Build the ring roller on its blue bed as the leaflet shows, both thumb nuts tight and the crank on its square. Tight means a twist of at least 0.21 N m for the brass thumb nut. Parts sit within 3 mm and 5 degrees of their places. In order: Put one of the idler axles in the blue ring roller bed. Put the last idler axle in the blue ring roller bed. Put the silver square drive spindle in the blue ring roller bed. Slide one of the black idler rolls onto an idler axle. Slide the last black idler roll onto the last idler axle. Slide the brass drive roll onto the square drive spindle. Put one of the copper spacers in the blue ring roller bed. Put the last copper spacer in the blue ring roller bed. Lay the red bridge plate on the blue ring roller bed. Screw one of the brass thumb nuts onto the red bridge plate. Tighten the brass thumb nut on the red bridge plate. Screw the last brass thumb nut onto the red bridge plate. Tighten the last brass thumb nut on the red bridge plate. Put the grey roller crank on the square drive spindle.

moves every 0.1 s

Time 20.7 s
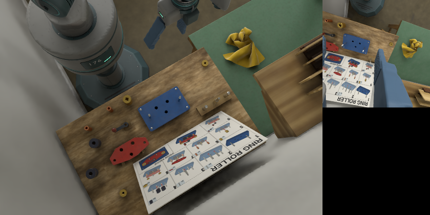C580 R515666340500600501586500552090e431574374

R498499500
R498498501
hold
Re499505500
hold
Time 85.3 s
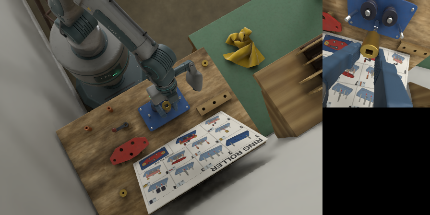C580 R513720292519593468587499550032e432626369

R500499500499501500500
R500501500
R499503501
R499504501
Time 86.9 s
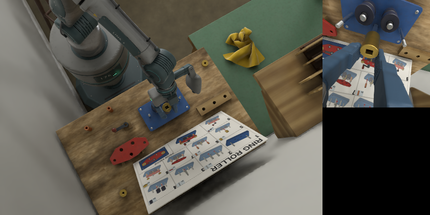C580 R513729292519593467587500549032e435626367

R499504500
R499504500
R499503501
R499503501
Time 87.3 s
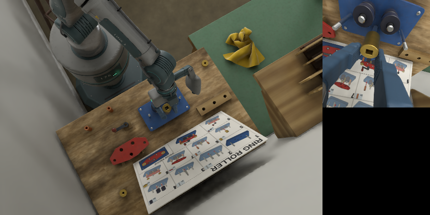C580 R514732292519593467587500549032e436627366

R498504501
R498504501
R499502501
hold
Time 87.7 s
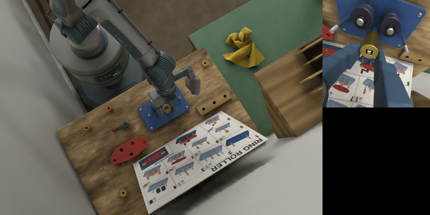C580 R513734292519593467587500549032e436627365

hold
hold
R499507500
R499517500
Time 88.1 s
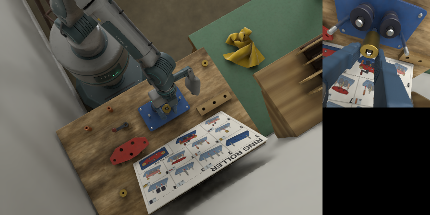C580 R513736292519593467587500549032e437627365

R499520500
R499516500
R499510501
R499506501500500500510
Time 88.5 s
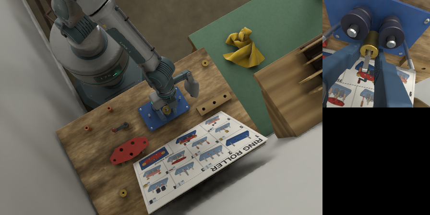C580 R513743292519593467587500549032e440628362

R499502501500500500509
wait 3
R499499500
hold
hold
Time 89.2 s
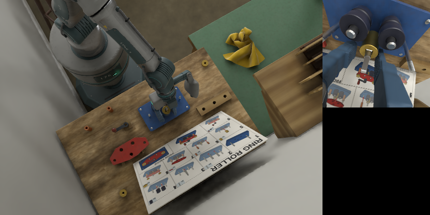C580 R513744292519593467587500549041e441628362

hold
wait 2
R500490501
R500480502
R500469502
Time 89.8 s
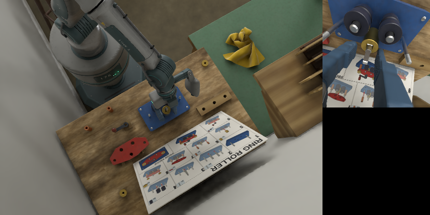C580 R514738292519593467587500549041e439628363

R498462500
R489458499
R477459497500501500500
R461475494500503500500
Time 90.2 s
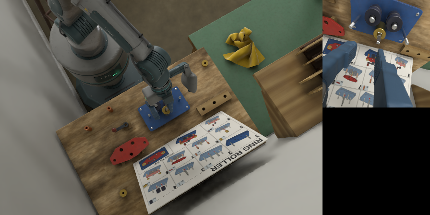C580 R507722291519592467588500548041e430626369

R449495492500503500493
R443508491500503500500
R443511491499504500500
R443512491499504500500
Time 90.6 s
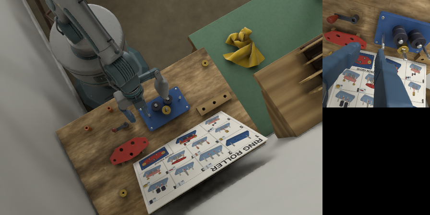C580 R484725287518592466590499544034e421625377

R442512491499503500500
R442512491499503501500
R442512492499504501500
R443512492499504501500
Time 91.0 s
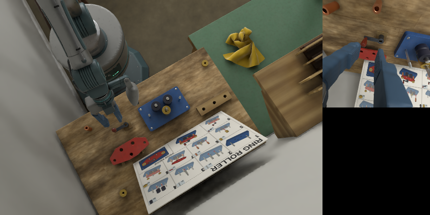C580 R460730283517592464592498540034e417625383

R443511492499504501500
R445511492500504501500
R449510492500503501500
R459509494499503501500
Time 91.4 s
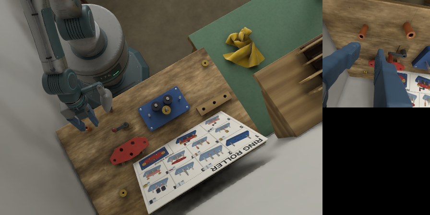C580 R438734280517591463593498536034e418625384

R471506497
R485503499
hold
hold
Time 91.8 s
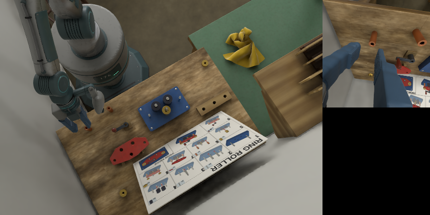C580 R433736279515591462594499535034e419625383

hold
hold
hold
R500499501
R501499501
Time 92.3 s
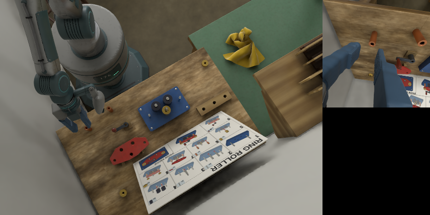C580 R433736279515591462594499535034e419625383

hold
hold
hold
R500509498
R500519496
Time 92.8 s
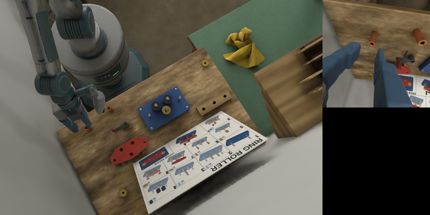C580 R433737279515591462594499535034e419625381

R501524494500500501500
R500523494
R500519495500500500500
R499514496
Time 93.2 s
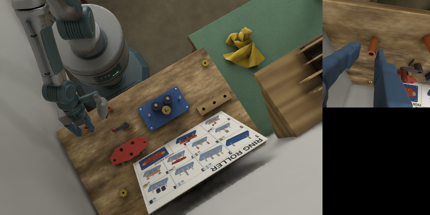C580 R433747276514592463594500535034e420625371

R499507499
hold
hold
R500499501500500500473
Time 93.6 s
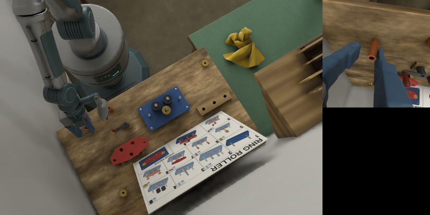C580 R433750275514592462594500535034e420625369

hold
hold
hold
hold
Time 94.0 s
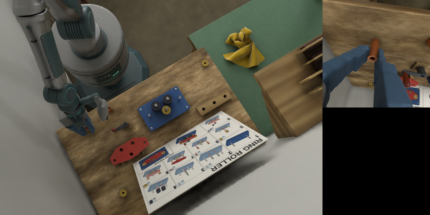C580 R433750275514592463594500535016e420625368

hold
hold
hold
R500489501
R501480502
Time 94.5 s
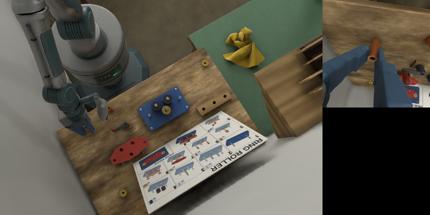C580 R433747275514592463594500535016e420625370

R509474505500497500500
R521475508500493500500
R537478513500488500500
R548481517500484500500
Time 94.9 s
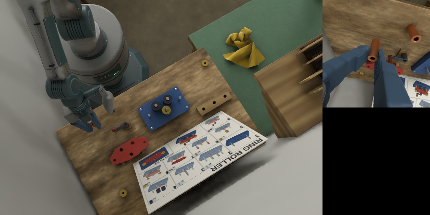C580 R444738279518592465589500546016e419625378

R554483519500482500500
R555484520500482499500
R555484521500482498500
R555483521501481498500
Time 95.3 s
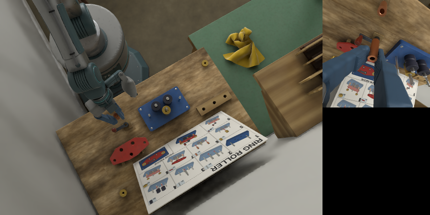C580 R467731287526592470574501567016e418625382

R555483520501481499500
R555483520501481499500
R555483520500481499500
R554484520500482498500
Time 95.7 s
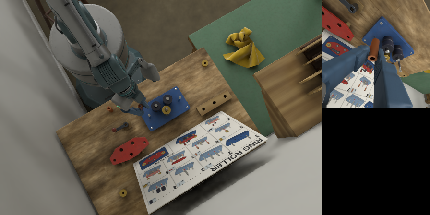C580 R491724295533592478553501585016e419625380

R554484521501482498500
R554483521501481499500
R554484520501481499500
R552487519501482499500
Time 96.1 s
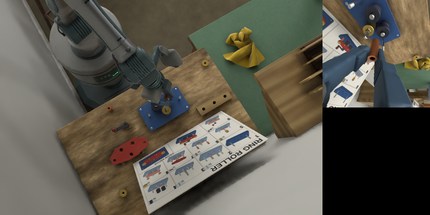C580 R513718303538592489529500596016e424625374

R541497516500486499500
R527508511500491499500
R513515506500495498500
R504516502
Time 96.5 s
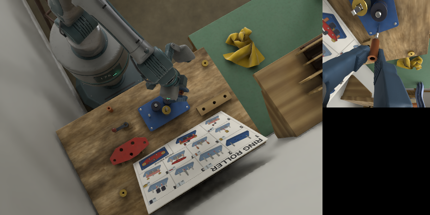C580 R524722307539592493517500599016e431626369

R499510500
hold
hold
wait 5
R498498500
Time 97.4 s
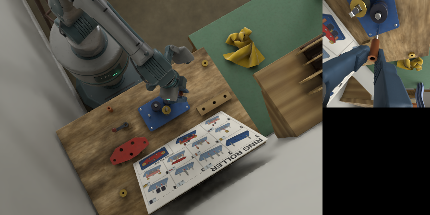C580 R524724307540591493517500599016e432626368

hold
R498499501
R498502501
R498504501
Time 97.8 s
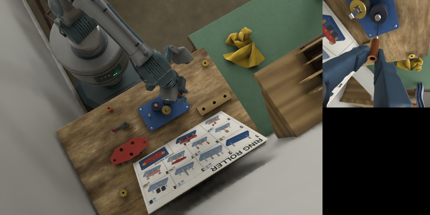C580 R523725307540591493517500599016e432626368

R499505500
R499504500
R499503501
R499503501501500501500
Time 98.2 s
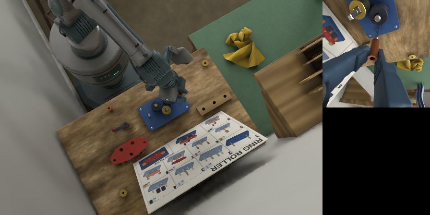C580 R523726307540591493517500599016e432626368

hold
hold
R499503501500500500500
R499504501
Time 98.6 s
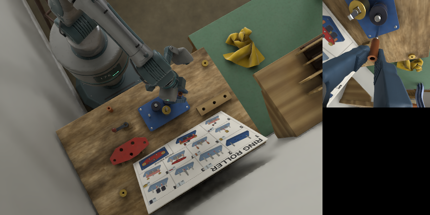C580 R523726307540591493517500599016e432626368

R499505501
R499507501
R499508501
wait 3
R499507501
R499505501
R499504501
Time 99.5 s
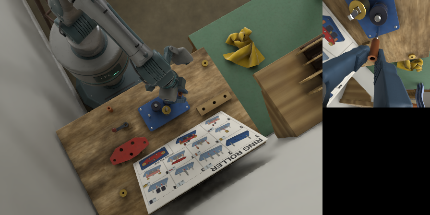C580 R523726307540591493517500599016e432626368

R499503501
R499502502
hold
R500502502
R500502501
hold
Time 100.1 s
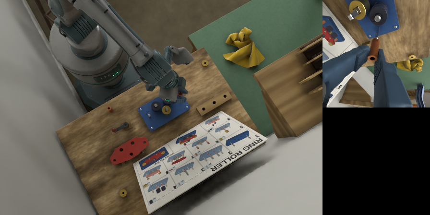C580 R523726307539592493517500599016e432626368

R499502500
hold
hold
R498502500
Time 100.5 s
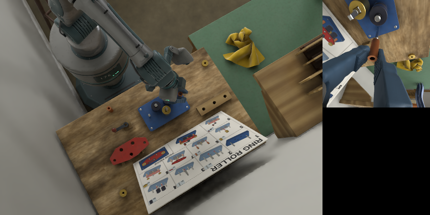C580 R523726307540592494517500599016e432626368

R497502500
R497502501
R497502502
hold
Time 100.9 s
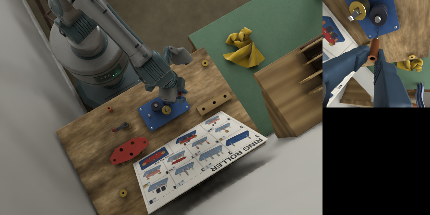C580 R523726307540591493517500599016e432626368

R498502503
R500502504
hold
R501502503
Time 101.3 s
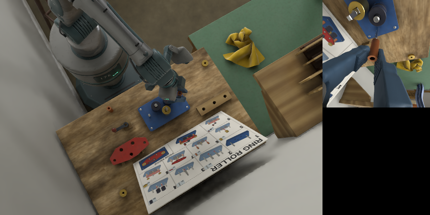C580 R523726307540592493517500599016e432626368

R502502501
hold
R502502500
R502502499
